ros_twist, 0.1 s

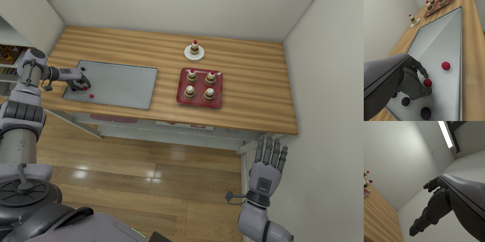R 416 -173 1003, 90 -3 -43, 42 30 86, 96, tips 15 -12 123, 26 105 124, 5 106 125, -16 106 122, -40 102 103. L 382 718 820, 0 1 -100, -87 50 0, 13, tips 15 -28 125, 22 -67 125, 5 -44 74, -11 -40 66, -27 -37 59. Base. Camera 210 26 1524, 32 17 -93, 46 -89 0

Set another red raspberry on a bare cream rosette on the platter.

right_twist: {linear: {x: 0.000, y: 0.000, z: 0.000}, angular: {x: 0.00, y: 0.00, z: 0.00}}
right_gripper: {position: 0.096}
right_thumb: {thumb_x: 0.000, thumb_y: 0.000, thumb_z: 0.000}
right_index: {index_x: 0.000, index_y: 0.000, index_z: 0.000}
right_middle: {middle_x: 0.000, middle_y: 0.000, middle_z: 0.000}
right_ring: {ring_x: 0.000, ring_y: 0.000, ring_z: 0.000}
right_little: {little_x: 0.000, little_y: 0.000, little_z: 0.000}
left_twist: {linear: {x: -0.003, y: 0.007, z: -0.005}, angular: {x: 0.00, y: 0.00, z: 0.00}}
left_gripper: {position: 0.007}
left_thumb: {thumb_x: 0.000, thumb_y: -0.015, thumb_z: 0.000}
left_index: {index_x: -0.001, index_y: 0.014, index_z: 0.000}
left_middle: {middle_x: 0.000, middle_y: 0.000, middle_z: 0.000}
left_ring: {ring_x: 0.000, ring_y: 0.000, ring_z: 0.000}
left_little: {little_x: 0.000, little_y: 0.000, little_z: 0.000}
cmd_vel: {linear: {x: 0.000, y: 0.000}, angular: {z: 0.00}}
